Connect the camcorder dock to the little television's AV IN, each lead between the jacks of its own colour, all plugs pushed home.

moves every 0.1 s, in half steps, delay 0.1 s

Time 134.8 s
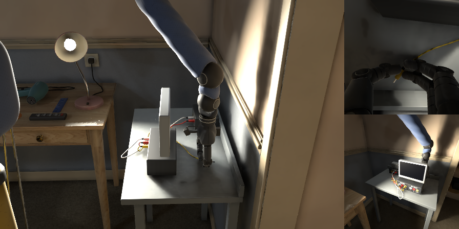C527 R531690518500600503492497600001t500488658i515513657m485511662e464530563

R498510509500462500500
R497512506500480500500
R499514501
R497512500e511506485
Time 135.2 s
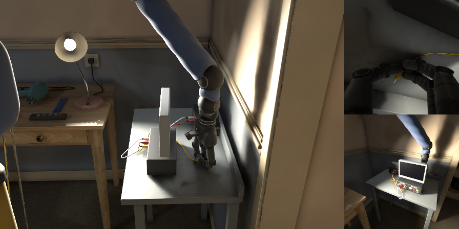C527 R531693519499600502470497595001t500488658i515513657m485511662e464532562

R496506499t500506496m500490495
R497500497499498499500t500502499m500496499
Rt500499500i500501500m500501500
Rt500498500i500502500m500502500
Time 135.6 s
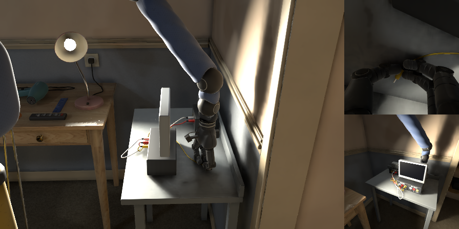C527 R531695519499600502470498595002t500488659i515513657m485511662e465532561

Rt500497499i500504500m500503499
Rt500496499i500505500m500504499
Rt500490500i500510502m500511499
Ri500507503m500509499
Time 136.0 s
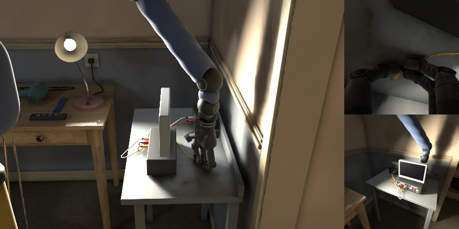C527 R531695519499600502470498595010t500484658i515517657m485515661e465532561

Rt500494501i500503503m500506499
Rm500501499
Ri500500501
R497488500
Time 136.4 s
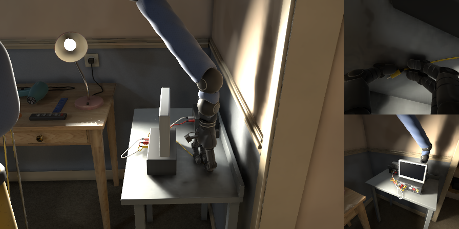C527 R531695519499600502470498595023t500476659i515522660m485522660e465532561

R497480500501502499500
R499466499500512500500
R500458500500522500500
R508456500500534500500
